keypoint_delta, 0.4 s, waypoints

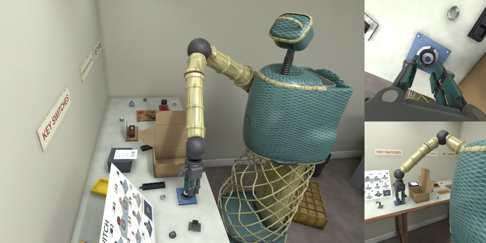R 85 800 776, 0 100 0, -35 0 94, 36. Base. Camera 850, 3 50 86, 100 -5 0

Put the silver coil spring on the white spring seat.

R485470496507501483493500520 B500500500
